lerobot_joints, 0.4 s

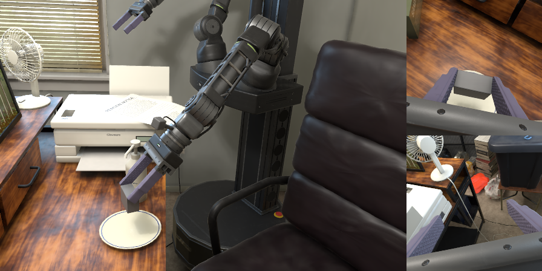R joints 13 -40 -20 144 12 23 128, 393 -378 358, 79 2 -61, -1 -100 -4, 110. L joints 32 54 3 59 27 25 112, 759 467 131, 70 -11 -70, -15 -99 0, 59. Torso joints 580. Camera 1087 1202 656, -54 -73 -42, -82 57 5
{"right_j1.pos": 13.4, "right_j2.pos": -40.5, "right_j3.pos": -20.0, "right_j4.pos": 143.8, "right_j5.pos": 11.6, "right_j6.pos": 23.3, "right_j7.pos": 128.0, "right_grip.pos": 100, "left_j1.pos": 31.6, "left_j2.pos": 54.3, "left_j3.pos": 3.4, "left_j4.pos": 58.8, "left_j5.pos": 26.5, "left_j6.pos": 25.4, "left_j7.pos": 112.3, "left_grip.pos": 54, "t1.pos": 580.0}

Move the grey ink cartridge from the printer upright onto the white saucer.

{"right_j1.pos": 13.4, "right_j2.pos": -40.5, "right_j3.pos": -20.0, "right_j4.pos": 143.8, "right_j5.pos": 11.6, "right_j6.pos": 23.3, "right_j7.pos": 128.0, "right_grip.pos": 100, "left_j1.pos": 34.0, "left_j2.pos": 60.2, "left_j3.pos": 6.5, "left_j4.pos": 58.6, "left_j5.pos": 28.2, "left_j6.pos": 19.9, "left_j7.pos": 107.5, "left_grip.pos": 48, "t1.pos": 580.0}
